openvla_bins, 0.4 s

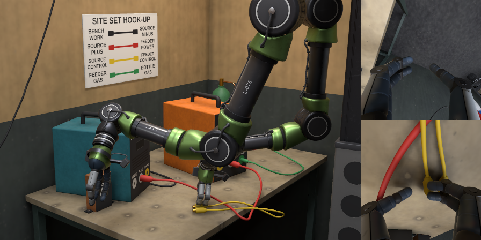R 70 302 1718, -17 97 15, 8 17 -98, 26, tips 0 -24 130, 12 19 125, -12 18 128. L -241 223 1367, -13 99 11, -20 8 -98, 35, tips 0 26 145, 12 -25 146, -12 -26 147. Base. Camera 712, 0 -97 -24

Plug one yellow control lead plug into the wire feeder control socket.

129 123 122 128 128 128 71 128 128 128 128 132 131 128 132 130 128 128 128 128 128 128 69 128 128 128 128 128 128 128 128 128 128 128 128
